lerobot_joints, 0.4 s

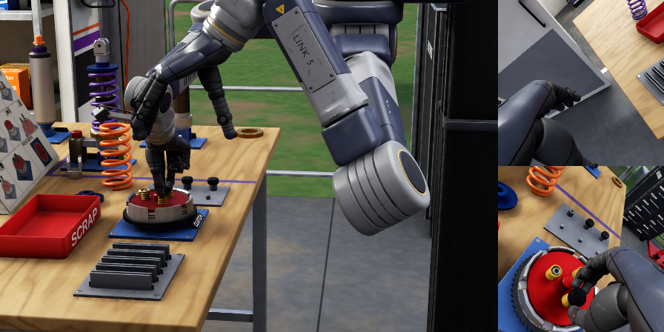R joints 4 82 -107 74 76 -107 163, 463 -89 89, 0 0 -100, -2 -100 0, 21, tips 13 29 124, 23 65 125, 6 64 125, -10 40 61, -22 40 55. L joints -84 -66 143 127 86 -111 15, 305 369 328, 0 0 -100, -100 0 0, 96, tips 15 12 123, 21 -106 124, 4 -106 125, -13 -107 122, -28 -104 102. Torso joints 567. Base. Camera 61 1433 603, 14 -95 -29, -99 -15 -1
{"right_j1.pos": 4.4, "right_j2.pos": 81.8, "right_j3.pos": -106.8, "right_j4.pos": 73.8, "right_j5.pos": 75.6, "right_j6.pos": -107.3, "right_j7.pos": 162.6, "right_grip.pos": 22, "right_thumb_x.pos": 13.0, "right_thumb_y.pos": 28.8, "right_thumb_z.pos": 123.9, "right_index_x.pos": 23.1, "right_index_y.pos": 65.0, "right_index_z.pos": 125.2, "right_middle_x.pos": 6.3, "right_middle_y.pos": 64.5, "right_middle_z.pos": 124.7, "right_ring_x.pos": -9.8, "right_ring_y.pos": 39.9, "right_ring_z.pos": 60.9, "right_little_x.pos": -21.6, "right_little_y.pos": 39.8, "right_little_z.pos": 55.3, "left_j1.pos": -84.4, "left_j2.pos": -66.0, "left_j3.pos": 142.8, "left_j4.pos": 127.0, "left_j5.pos": 85.6, "left_j6.pos": -110.7, "left_j7.pos": 15.1, "left_grip.pos": 100, "left_thumb_x.pos": 15.0, "left_thumb_y.pos": 12.0, "left_thumb_z.pos": 123.1, "left_index_x.pos": 21.1, "left_index_y.pos": -105.7, "left_index_z.pos": 124.2, "left_middle_x.pos": 4.0, "left_middle_y.pos": -106.2, "left_middle_z.pos": 125.3, "left_ring_x.pos": -12.5, "left_ring_y.pos": -106.9, "left_ring_z.pos": 121.5, "left_little_x.pos": -28.1, "left_little_y.pos": -104.4, "left_little_z.pos": 102.2, "t1.pos": 566.6, "forward.pos": 0.0, "left.pos": 0.0, "turn_left.pos": 0.0}

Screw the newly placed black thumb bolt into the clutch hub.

{"right_j1.pos": 12.0, "right_j2.pos": 89.6, "right_j3.pos": -117.0, "right_j4.pos": 96.7, "right_j5.pos": 58.8, "right_j6.pos": -89.7, "right_j7.pos": 137.4, "right_grip.pos": 28, "right_thumb_x.pos": 13.6, "right_thumb_y.pos": 25.0, "right_thumb_z.pos": 123.9, "right_index_x.pos": 23.4, "right_index_y.pos": 66.3, "right_index_z.pos": 125.2, "right_middle_x.pos": 6.3, "right_middle_y.pos": 67.5, "right_middle_z.pos": 123.8, "right_ring_x.pos": -9.7, "right_ring_y.pos": 39.8, "right_ring_z.pos": 62.4, "right_little_x.pos": -20.6, "right_little_y.pos": 39.8, "right_little_z.pos": 56.4, "left_j1.pos": -84.8, "left_j2.pos": -66.9, "left_j3.pos": 143.4, "left_j4.pos": 126.5, "left_j5.pos": 86.3, "left_j6.pos": -110.9, "left_j7.pos": 15.6, "left_grip.pos": 100, "left_thumb_x.pos": 15.0, "left_thumb_y.pos": 12.0, "left_thumb_z.pos": 123.1, "left_index_x.pos": 21.1, "left_index_y.pos": -105.7, "left_index_z.pos": 124.2, "left_middle_x.pos": 4.0, "left_middle_y.pos": -106.2, "left_middle_z.pos": 125.3, "left_ring_x.pos": -12.5, "left_ring_y.pos": -106.9, "left_ring_z.pos": 121.5, "left_little_x.pos": -28.1, "left_little_y.pos": -104.4, "left_little_z.pos": 102.2, "t1.pos": 562.6, "forward.pos": 0.0, "left.pos": 0.0, "turn_left.pos": 0.0}
